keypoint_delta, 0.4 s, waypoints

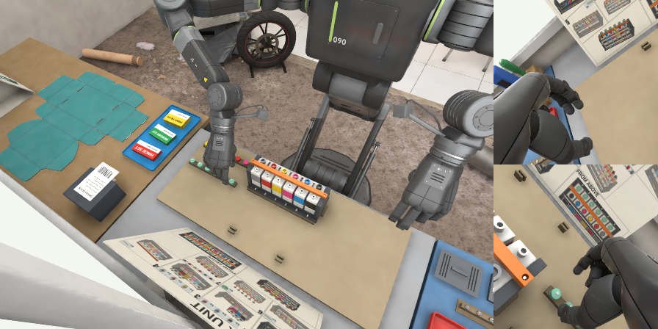R -106 689 439, 0 100 1, -25 1 -97, 29, tips 15 16 124, 15 77 126, 6 43 74, -10 40 66, -21 39 59. L 281 568 255, 0 100 0, 54 0 84, 40, tips 15 -19 124, 24 -74 125, 6 -74 125, -10 -41 66, -22 -39 59. Base. Camera 772, -7 83 56, 100 8 0

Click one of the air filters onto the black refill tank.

R501529500500500504498499495t500500500m500500500r500500500l500500499 L500500501498500494502500503t500500500i500500500m500500500r500500499l500500500 B500500500
